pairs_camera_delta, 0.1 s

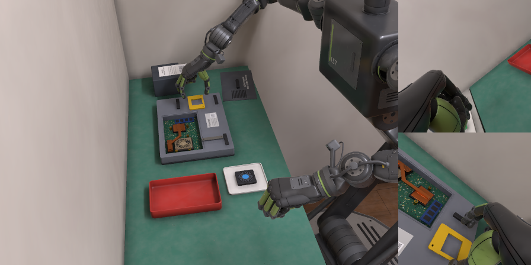R -15 -142 1693, 7 80 59, -99 12 -5, 66, tips 15 6 124, 23 87 126, 7 87 125, -10 40 66, -21 39 59. L 157 182 1064, -34 74 58, 94 28 19, 0, tips 22 -44 81, 17 -48 125, 6 -44 74, -10 -40 66, -22 -39 60. Base. Camera 1769, -8 -80 -60

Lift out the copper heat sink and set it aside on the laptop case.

R: position x=-8 y=+15 z=-19 grip=-25 thumb thumb_x=+0 thumb_y=+14 thumb_z=+0 index index_x=+0 index_y=-12 index_z=+0 middle middle_x=+0 middle_y=-13 middle_z=+0 ring ring_x=+0 ring_y=+0 ring_z=+0 little little_x=+0 little_y=+0 little_z=+0 | L: position x=+0 y=+0 z=+0 rotation rx=+0.1 ry=+0.0 rz=+0.0 thumb thumb_x=+0 thumb_y=-1 thumb_z=+0 index index_x=+0 index_y=+0 index_z=+0 middle middle_x=+0 middle_y=+0 middle_z=+0 ring ring_x=+0 ring_y=+0 ring_z=+0 little little_x=+0 little_y=+0 little_z=+0 | base forward=+0 left=+0 turn_left=+0.0
